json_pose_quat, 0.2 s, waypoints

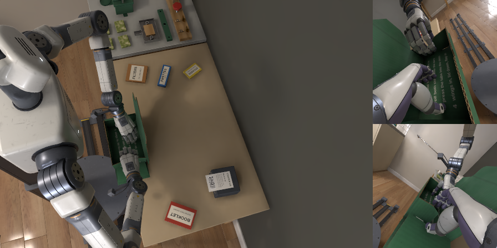R 245 -58 830, 2 45 -89, 2 89 45, 51, tips 14 13 124, 21 79 125, 4 80 125, -13 81 122, -28 81 109. L 276 75 797, 0 -1 -100, -23 97 -1, 69, tips 14 -3 124, 21 -87 125, 4 -88 125, -12 -89 121, -27 -91 109. Base. Camera 258 -514 2268, 20 34 -92, 94 -35 8
{"right": {"position": [0.245, -0.058, 0.830], "rotation": [0.007, 0.014, 0.972, 0.233], "gripper": 0.051, "thumb": [0.014, 0.013, 0.124], "index": [0.021, 0.079, 0.125], "middle": [0.004, 0.080, 0.125], "ring": [-0.013, 0.081, 0.122], "little": [-0.028, 0.081, 0.109]}, "left": {"position": [0.276, 0.075, 0.797], "rotation": [0.000, 0.113, -0.994, 0.006], "gripper": 0.069, "thumb": [0.014, -0.003, 0.124], "index": [0.021, -0.087, 0.125], "middle": [0.004, -0.088, 0.125], "ring": [-0.012, -0.089, 0.121], "little": [-0.027, -0.091, 0.109]}, "base": [0.000, 0.000, 0.000]}

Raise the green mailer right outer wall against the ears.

{"right": {"position": [0.245, -0.058, 0.824], "rotation": [0.004, 0.015, 0.981, 0.195], "gripper": 0.043, "thumb": [0.015, 0.017, 0.124], "index": [0.021, 0.074, 0.125], "middle": [0.004, 0.075, 0.125], "ring": [-0.013, 0.076, 0.122], "little": [-0.028, 0.077, 0.109]}, "left": {"position": [0.277, 0.077, 0.786], "rotation": [-0.001, 0.115, -0.993, 0.010], "gripper": 0.067, "thumb": [0.015, -0.007, 0.124], "index": [0.021, -0.088, 0.125]}}
